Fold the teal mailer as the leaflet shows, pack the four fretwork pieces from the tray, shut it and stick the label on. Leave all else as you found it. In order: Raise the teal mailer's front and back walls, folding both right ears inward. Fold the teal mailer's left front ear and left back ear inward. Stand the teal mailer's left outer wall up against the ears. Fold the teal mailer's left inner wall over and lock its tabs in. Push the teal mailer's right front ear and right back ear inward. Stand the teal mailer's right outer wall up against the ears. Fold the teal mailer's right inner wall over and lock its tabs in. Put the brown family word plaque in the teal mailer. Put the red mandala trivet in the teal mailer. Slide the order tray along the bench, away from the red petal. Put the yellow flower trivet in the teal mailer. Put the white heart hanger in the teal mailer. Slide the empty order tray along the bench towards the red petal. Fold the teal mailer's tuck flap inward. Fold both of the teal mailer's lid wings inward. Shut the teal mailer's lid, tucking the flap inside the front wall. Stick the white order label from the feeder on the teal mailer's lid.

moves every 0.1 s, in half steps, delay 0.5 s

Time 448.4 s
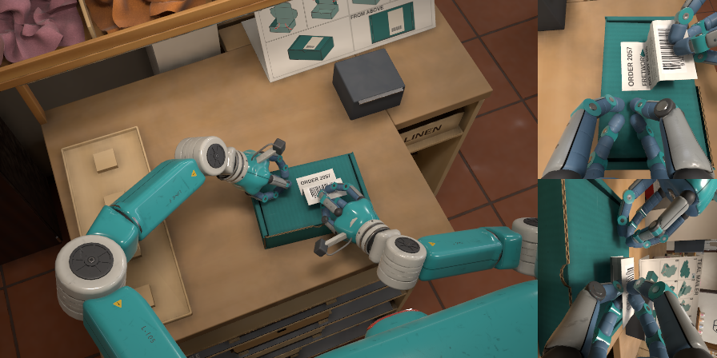C563 R517764377448539576553445564005t500491624i508500622m500510622r491500624e612768352 L497771387563576515569454445014t500513623i514500623m500486623r486500623e431706319

Lm500495503r496500502
Lm500493504r495500503
R499502502496500499500m500498499 Lr494500503
R495492507491500497500 Lm500492504r493500503
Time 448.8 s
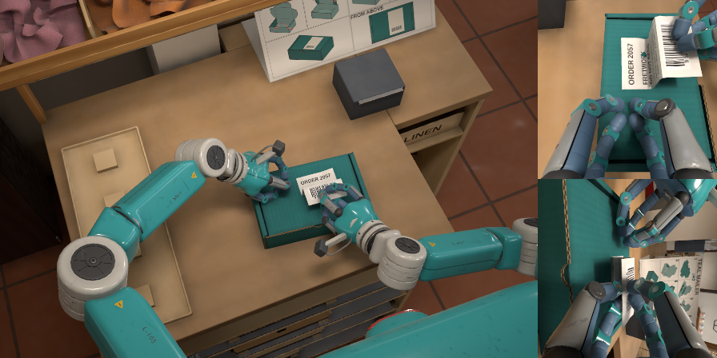C563 R518764377448539576553445564005t500491624i508500623m500510622r492500624e612768352 L497772387563576516569454444010t500513623i514500623m500490621r489500621e431707319

R494482513484500497500 Lm500491504
R494478513484500497500 Lm500490504r492500504
R495482509488500498500 Lm500489505r491500504
R497484508490500499500 Lm500488505r490500504
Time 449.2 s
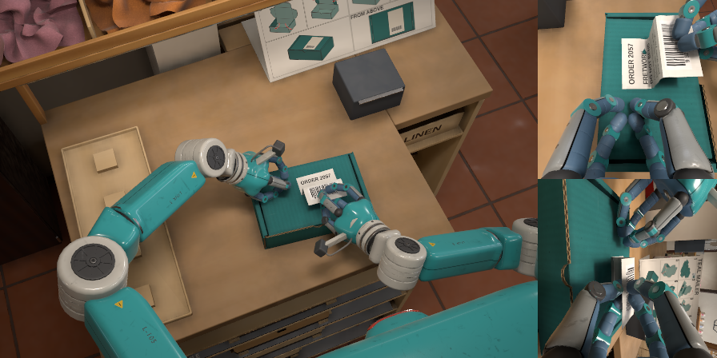C563 R518764377448539576553445565006t500491624i508500623m500510622r492500624e612767352 L497772387563576516570454444010t500513623i514500623m500490621r490500622e431707319

R499486508491500497500 Lm500487505
R499488508492500497500 Lr489500504
R498490506494500500500 Lm500486505r488500504
R499490504 Lm500485506r488500505
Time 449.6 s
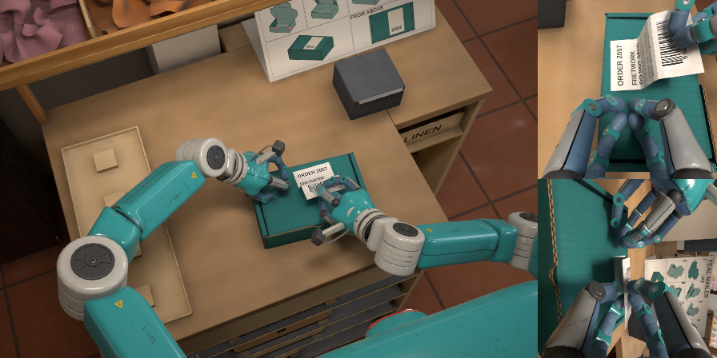C563 R516761379449549571552451570004t500492623i508500622m500509622r492500623e608765354 L497772387563576516570454444010t500513623i514500623m500490622r490500622e431707319

R499490504496500499500 Lm500484506r487500505
R498488506 Lm500483506r486500505
R497488508e499490510 Lm500482506
Lr485500505
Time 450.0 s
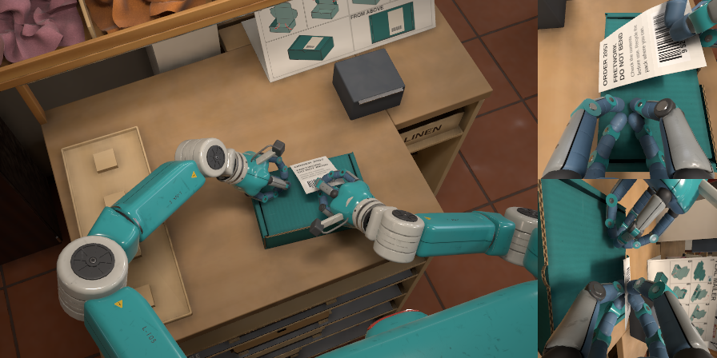C563 R516759381450553569551454573004t500492623i508500622m500509622r492500623e606764355 L497772387563576516570454444010t500513623i514500623m500490622r489500622e431707319

Lm500481506
Lm500481506r485500505
Lm500480506
Lr484500505
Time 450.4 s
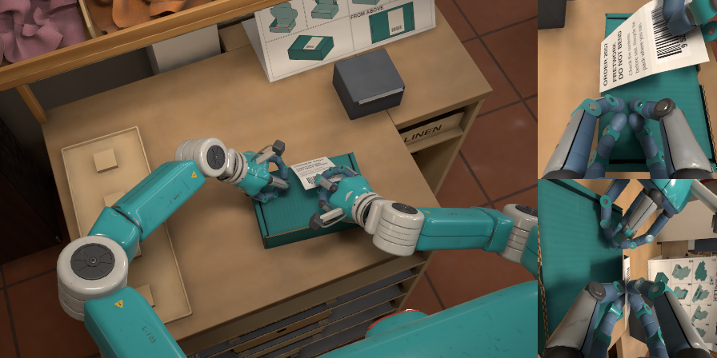C563 R516757382450554568551455574004t500492623i508500622m500509622r492500623e605763357 L497772387563576516569454444010t500513623i514500623m500490622r489500622e431706319

Lm500479506
R501498503
R501498504 Lm500479506
Lm500479506r484500506
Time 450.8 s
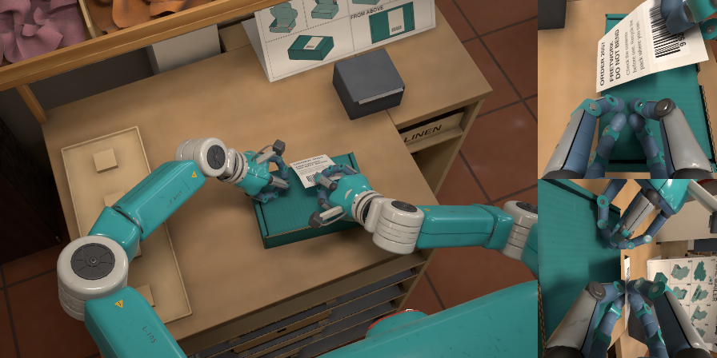C563 R516757382450554568551455573004t500492623i508500622m500509622r492500623e605762357 L497772387563576516569454444011t500513623i514500623m500489622r488500622e431706319

hold
Lm500478506
Lr484500505
R501500496502502501500 L499512497
R504504489506508502500 L499504497
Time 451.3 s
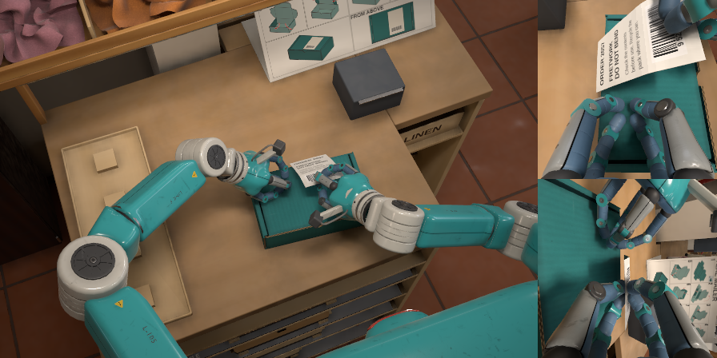C563 R516757382450554568551455573004t500492623i508500622m500509622r492500623e605762357 L497772387563576516569454444012t500513623i514500623m500488623r487500623e431706319

R505508485509510503500 L499496497
R505514485512506502500 L499492497499500502500
R505520487512500502500 L499490502r491500502
R504522489509500503500 L506490508m500490502r496500501
R501522490508500503500 L511488512m500494501r502500499
R501522492 L513486513m500499500r510500497
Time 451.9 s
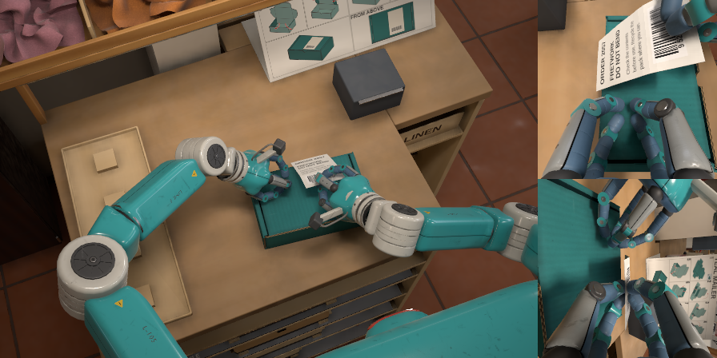C563 R517758381452551572555453569004t500492623i508500622m500509622r492500623e605764355 L497770387563576515569454444019t500513623i514500623m500481625r481500625e431706319

R502516494e509502499 L518488515m500508498r511500496
L529492514m500514497r509500497
L536496512m500513496
L536498512m500509497
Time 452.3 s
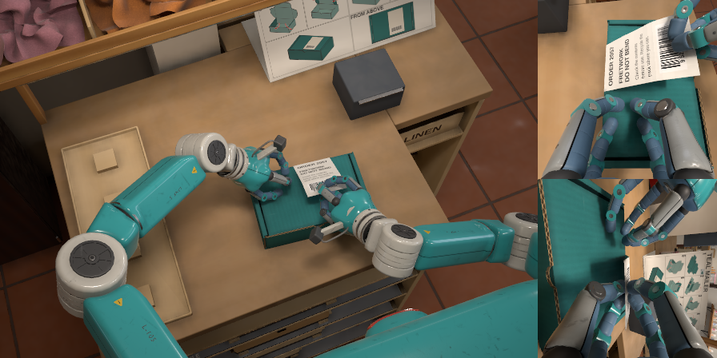C563 R517762379452545575556450566004t500492623i508500622m500509622r492500623e608767352 L498769389562577515570455444028t500514623i514500623m500472627r474500627e432704320

L542502513
L553508512
L547514510
L524518504
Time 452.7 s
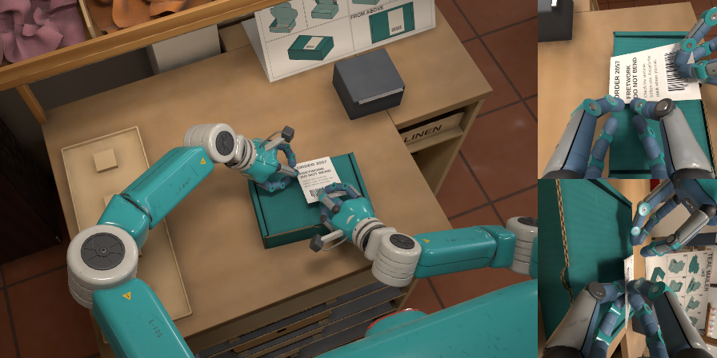C563 R517765378452544576556449565004t500492623i508500622m500509622r492500623e609767352 L503767392562577515570455444021t500514623i514500623m500480626r484500624e437704323

L504520499
L499518497
L499520497
L499520497
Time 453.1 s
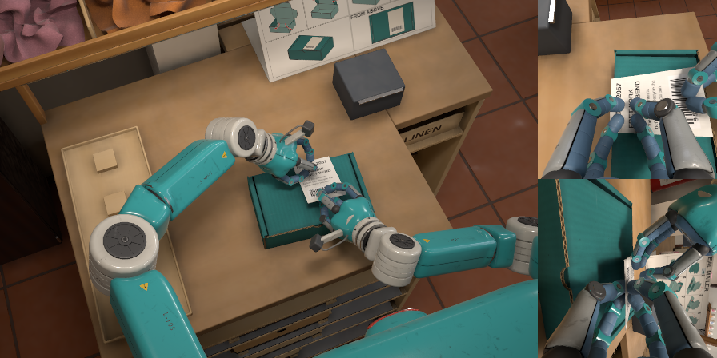C563 R517765378452544576556449565004t500492623i508500622m500509622r492500623e609767352 L513769395562577515570454444014t500513623i514500623m500486623r486500623e444706328

L499520496m500496503r495500503
Lm500494504r493500504
Lm500492504r491500504
Lm500491505r490500505
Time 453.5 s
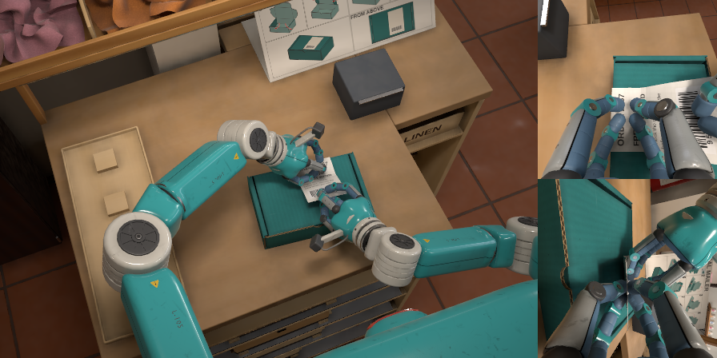C563 R517765378452544576556449565004t500492623i508500623m500509622r492500623e609767352 L514772396562577516570455444011t500513623i514500623m500489622r490500622e445708328

Lm500489505r489500505
Ri503500500m500503500 Lm500488505r488500505
Lm500487506r487500506
Ri503500500 Lm500486506r485500506
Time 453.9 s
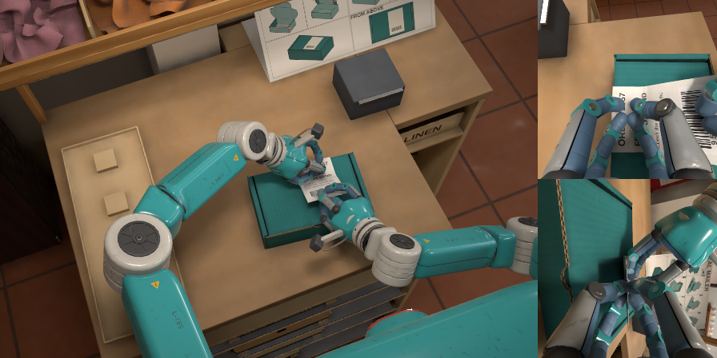C563 R517765378452544576556449565004t500492623i508500623m500509622r492500623e609767352 L514772396562576516570455444008t500513623i514500623m500492621r492500621e445709328

Ri503500500m500503500 Lm500485506r484500506
Ri503500500m500503500 Lm500484506r483500506
Ri503500500m500503500 Lm500483507r482500507
Ri503500500m500503500 Lm500481507r481500507
Ri503500500m500504500 Lm500480507r480500507
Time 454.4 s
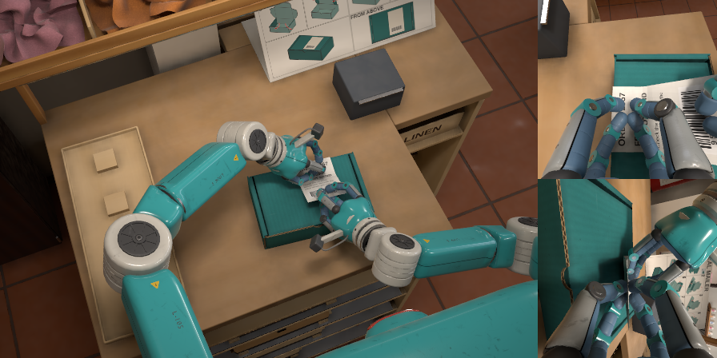C563 R517765378452544576556449565006t500492623i510500623m500512622r492500623e609767352 L514772396562576516570455444008t500513623i514500623m500492621r492500621e445709328

Ri503500500m500504501 Lm500479507r479500507
Ri503500500m500505501 Lm500478507r477500507
Ri503500500m500505501 Lm500477507r477500507
Ri503500500m500505501 Lm500477507r476500507
Ri503500500m500505501 L499520496m500476507r476500507
Ri503500500 Lm500476507r476500507
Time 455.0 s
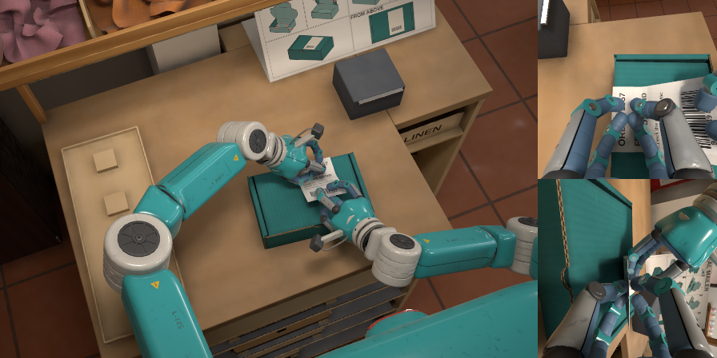C563 R517765378452544576556449565012t500492623i515500622m500517622r492500623e609767352 L514772396562576516570455444009t500513623i514500623m500491621r491500621e445709328

Ri504500500 Lm500476507r476500507
Ri505500501m500501500 L498522495497500501500m500476507
R501498496 Lm500476507
R503498491i503500501
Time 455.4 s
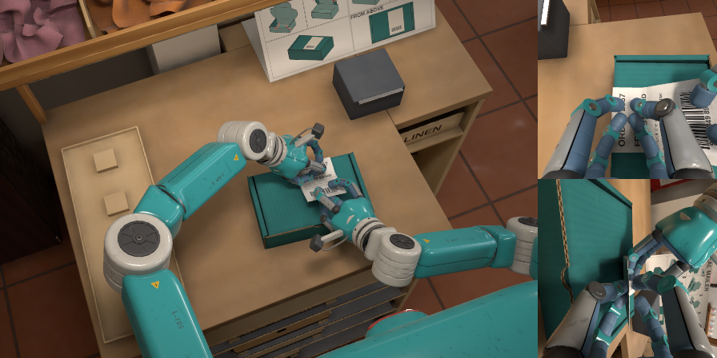C563 R517765378452544576556449565016t500492623i518500622m500522623r492500624e609767352 L514772396563576516570455444010t500513623i514500623m500489622r489500622e445709328

R503498484 Lr477500506
R505496480i501500500 Lm500476506
R505492480
Lm500477506
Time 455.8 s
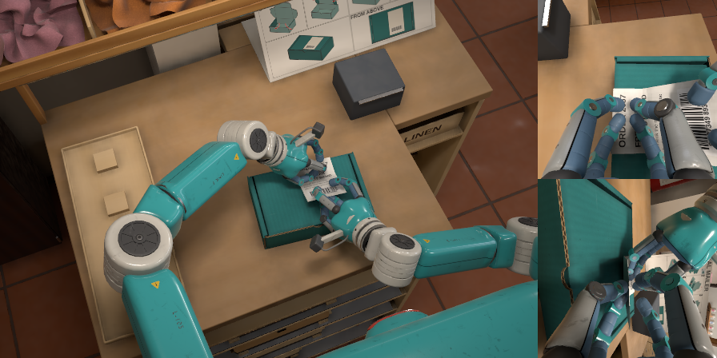C563 R517765378452544576556449565019t500492623i523500623m500525623r492500623e609767352 L514771396563576516570455444013t500513623i514500623m500487623r487500623e445708328

hold
Lr480500506
R499496496 Lr481500505
Lm500479505
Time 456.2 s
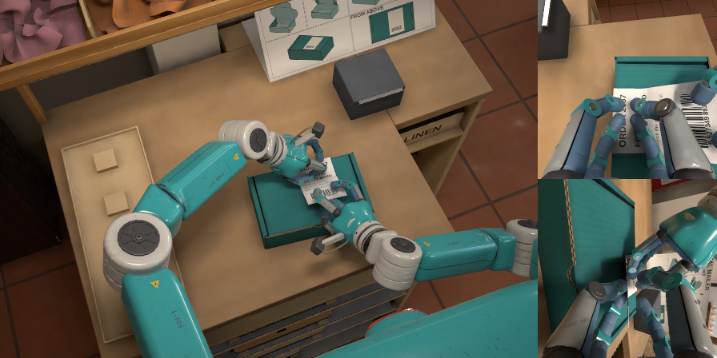C563 R518766376453544576556449565020t500491624i524500623m500525623r492500624e609768351 L514771396563576516570454445014t500513623i514500623m500486623r485500624e445708328

Lr482500505
hold
Lm500480505r483500505
R499500508
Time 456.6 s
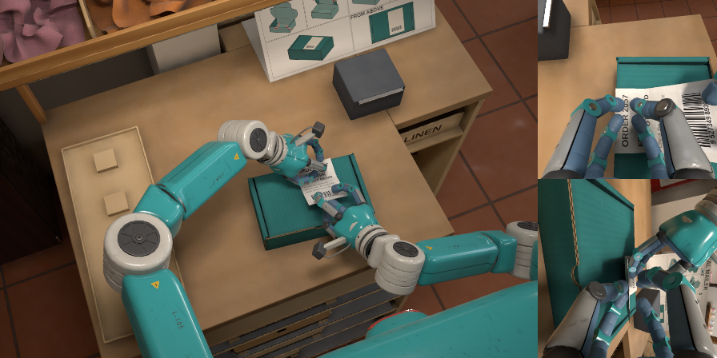C563 R518765374452544576556449565019t500493623i525500623m500525623r492500623e609768350 L514771396563576516570455444015t500513623i514500623m500485624r484500624e445708328

R498502512 Lr484500505
R497502514 Lm500481505
R496500511 Lr485500505
R497498509
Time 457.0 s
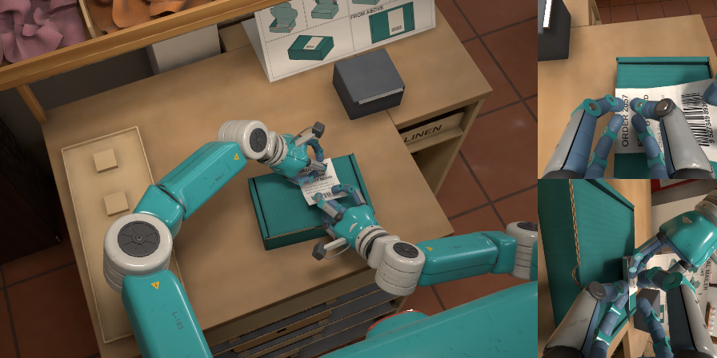C563 R518765374452544576556449565019t500493623i525500623m500525623r492500623e609768350 L514771396563576516570455444015t500513623i514500623m500485624r484500624e445708328

R499498510 Lm500482505
R499500508 Lr486500504
hold
Lm500483505r487500504
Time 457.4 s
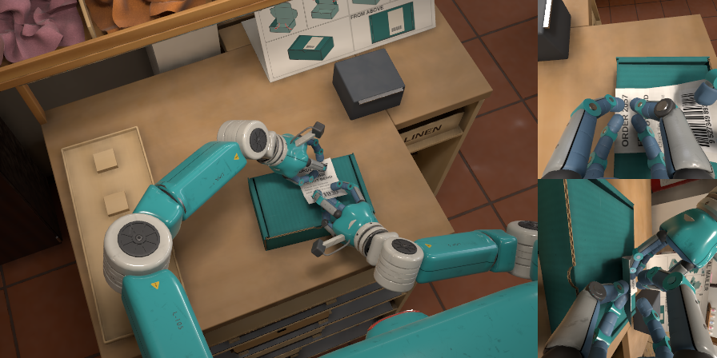C563 R518765376452544576556449565019t500493623i525500623m500525623r492500623e609768351 L514771396563576516570455444015t500513623i514500623m500485624r484500624e445708328

hold
Ri496500500m500496500 Lr488500504
Ri497500500m500497500 Lm500484505
Lr489500504
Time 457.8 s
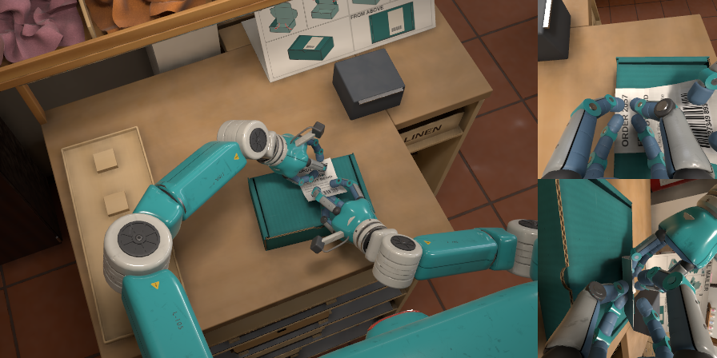C563 R518765377452544576556449565019t500493623i525500623m500525623r492500623e609768351 L514771396563576516570455444015t500513623i514500623m500485624r484500624e445708328

Ri497500500m500497500
Lm500485505
Ri497500500m500497500 Lr490500504
Ri497500500m500497500
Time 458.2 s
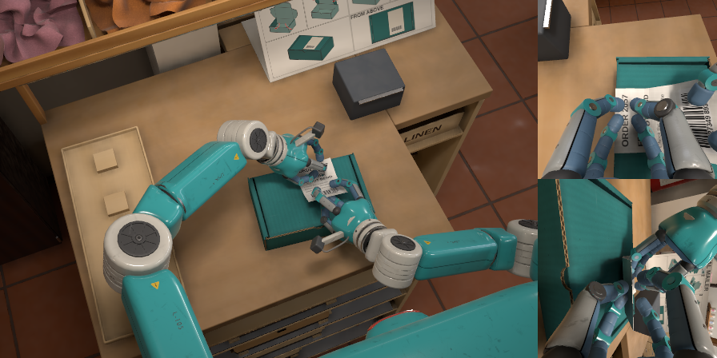C563 R518765377452544576556449565016t500493623i522500623m500522623r492500623e609768351 L514771396563576516570455444015t500513623i514500623m500485624r484500624e445708328

Ri497500500m500497500 Lr491500504
Ri497500500m500497500 Lm500486504r491500503
Ri497500500m500497500
Ri497500500m500497500 Lr492500503
Ri496500500m500496500 Lm500486504
Ri496500499m500496499 Lr492500503
Ri495500499m500495499 L498526495m500487504
Ri495500498m500495498 L498512495
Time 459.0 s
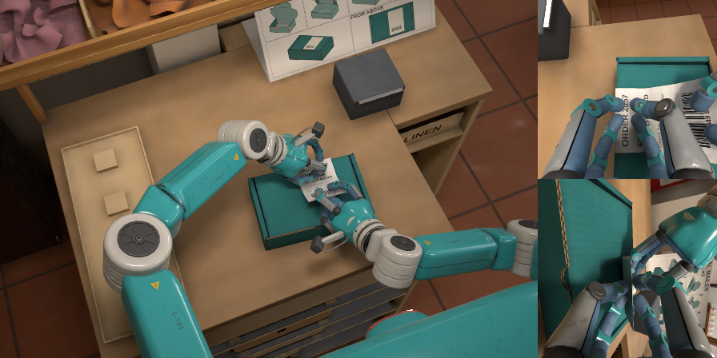C563 R518765377452544576556449565010t500493623i516500623m500516623r492500623e609768351 L514771396563576517570455444015t500513623i514500623m500485624r485500624e445708328

Ri495500498m500495498 L498496495r493500503e498490499
Ri495500498m500495498 L481484487e481480489
L457478479m500490503e461478478
L436486470m500495501r504500498
Ri497499499 L426498464m500506498r507500497
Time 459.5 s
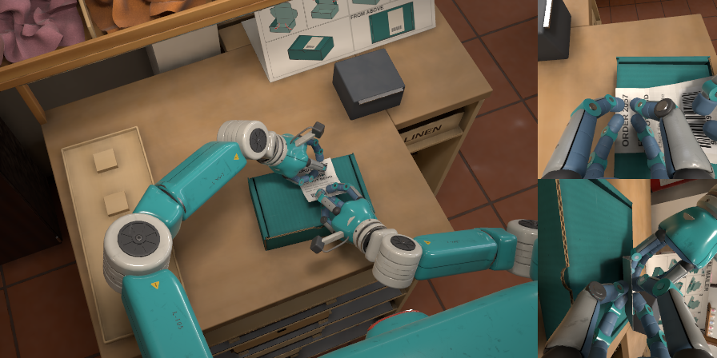C563 R518765377452544576556449565005t500493623i512500623m500512623r492500623e609768351 L514771396562576516570455444015t500513623i514500623m500485623r485500624e445708328

Ri498499499m499498499 L439512468m500511496
Ri498499499m499498499 L463520479m500510497
L485518488m500507498
L498512495
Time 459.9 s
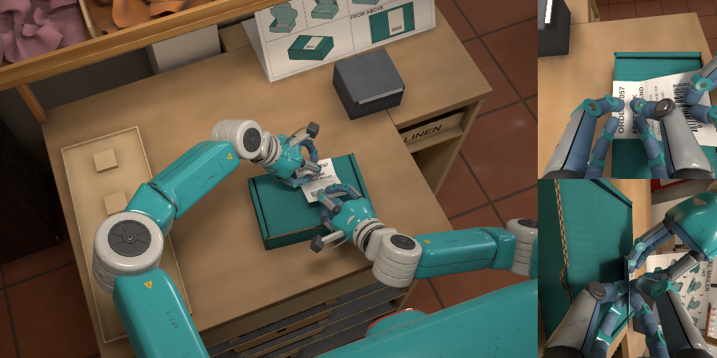C563 R517765378452544576556449565003t500492623i509500622m500509622r492500623e609768351 L508768393562577516570455445026t500513623i514500623m500475627r479500626e438704324

L501512496
L501514496
L501514496m500497501
Lm500496502
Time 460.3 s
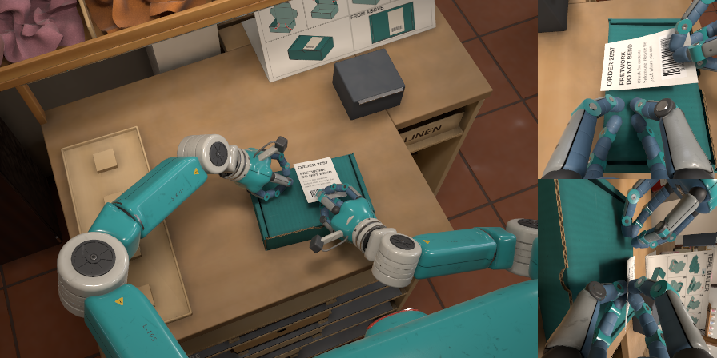C563 R517765378452544576556449565003t500492623i509500622m500509622r492500623e609768351 L497771388562577516570455445015t500514623i514500623m500485623r485500624e431706319

Lm500494502r496500502
Lm500493503r495500503
Lr494500503
R501496496500498500500 L503506499m500492504r493500503
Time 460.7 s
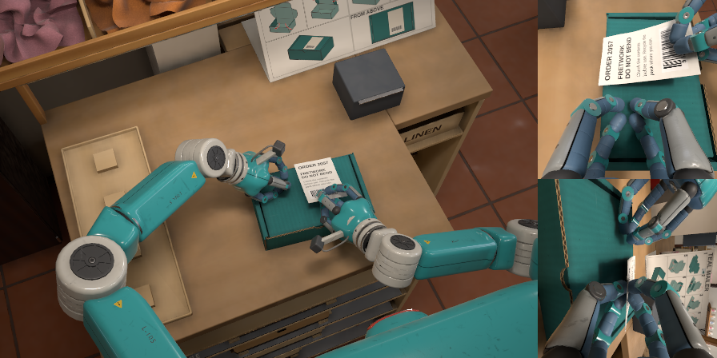C563 R517765377452544576556449565003t500492623i509500622m500509622r492500623e609768351 L497772387562577516570455445010t500513623i514500623m500490622r489500622e430706319

R503494491500496500500 L503498499m500491504r492500503
R503496486 L501490496m500490505r492500504
R501496484500498500500 L501486496m500490504r492500503
R500498487 L508484503r495500502
L516482508r502500499
R503502499 L523482512m500503499r504500499
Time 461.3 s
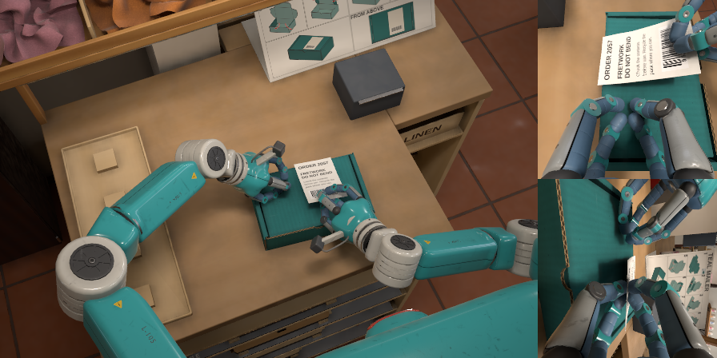C563 R518765377451544575555449566003t500492623i509500622m500509622r492500623e610768351 L497772387562577516570455445010t500513623i514500623m500490621r489500622e430706319

L523484512m500505498r504500498
R501498498 L540488514m500505498
L559494518
L564502518m500502499
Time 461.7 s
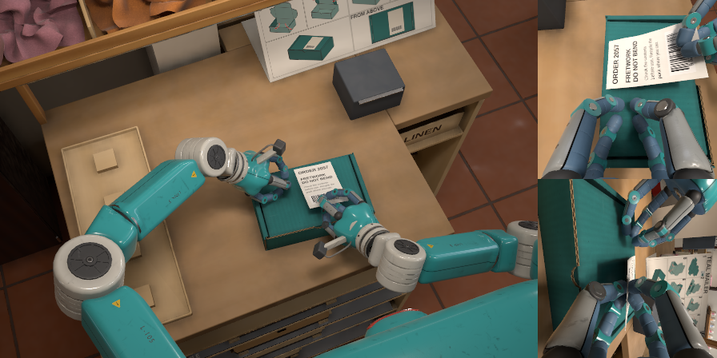C563 R518765374450544575554449567003t500492623i509500622m500509622r492500623e610768350 L498769387562577515570455445019t500513623i514500623m500481625r482500625e431704319

L554510515e542502525
L532516507
L512520502
L501520498
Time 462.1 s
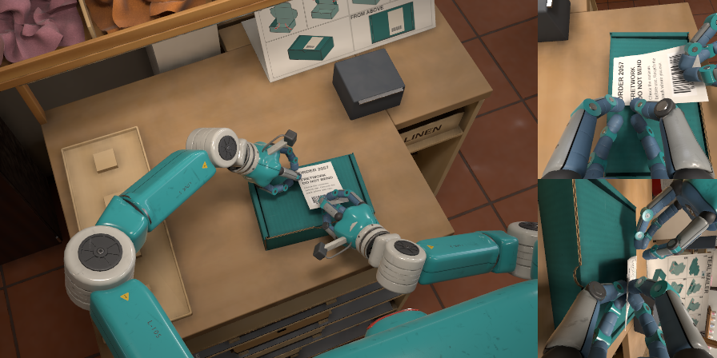C563 R518765374450544575554449566003t500492623i509500622m500509622r492500623e610769350 L505767390562577515570454445015t500514623i514500623m500485624r486500623e437704324

L499518497
L501518498
L501518498m500496502
L501518496m500494503r495500503
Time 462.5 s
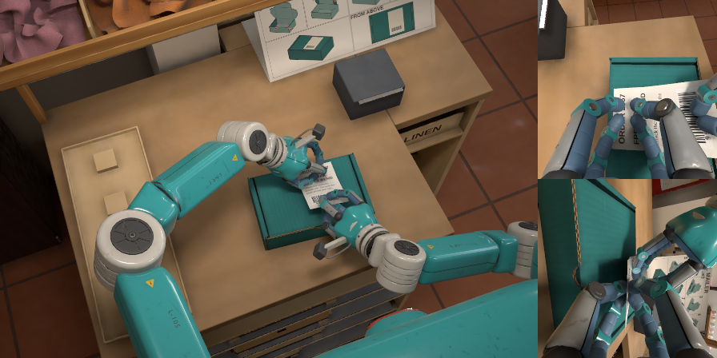C563 R518765375450544575555449566003t500492623i509500622m500509622r492500623e610769350 L515770393562577515570455445014t500513623i514500623m500486623r486500623e444706328

Lm500492504r494500504
Lm500491505r492500505
L501516496m500490505r491500505
Ri503500500m500503500 Lm500489506r490500506
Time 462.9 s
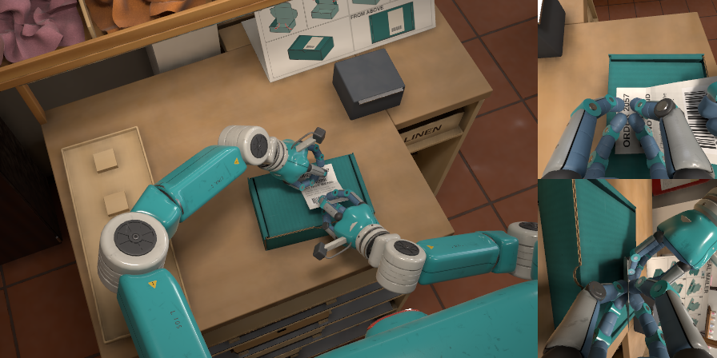C563 R518765374450544575554449566003t500492623i509500622m500509622r492500623e610768350 L515772393562577516570455445009t500513623i514500623m500491620r490500620e444707328

Lm500487506r489500506
Ri503500500m500503500 Lm500486506r488500506
Ri503500500m500503500 Lm500485506r487500506
Ri503500500m500503500 Lm500484506r486500506
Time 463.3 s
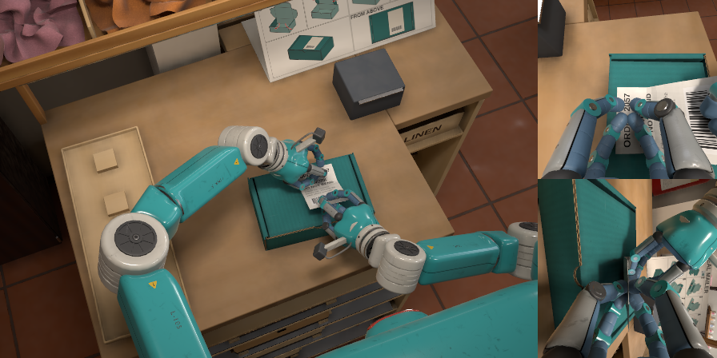C563 R518765374450544575554449566003t500492623i509500622m500509622r492500623e610768350 L515772394562577516570455445008t500513623i514500623m500492620r491500621e444707328

Ri503500500m500503500 Lm500483506r484500506
Ri503500500m500503500 Lm500482507r483500506
Ri503500500m500503500 Lm500480507r482500506
Ri503500500m500503500 Lm500479507r481500506
